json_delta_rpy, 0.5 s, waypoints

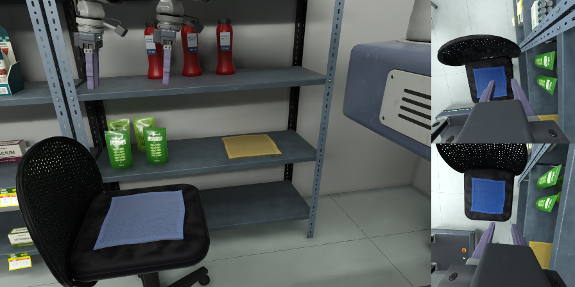R 613 533 870, 0 16 -99, 100 -3 0, 36. L 618 740 869, 0 15 -99, 100 -3 0, 36. Camera -247 513 1028, 91 -13 -40, -15 -99 -3

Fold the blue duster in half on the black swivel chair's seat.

{"right": {"position": {"x": 0.2, "y": -0.1, "z": -125.4}, "rotation": {"roll": -0.5, "pitch": 0.0, "yaw": 0.0}}, "left": {"position": {"x": 0.0, "y": 0.8, "z": -125.4}, "rotation": {"roll": -0.5, "pitch": 0.0, "yaw": 0.0}}}
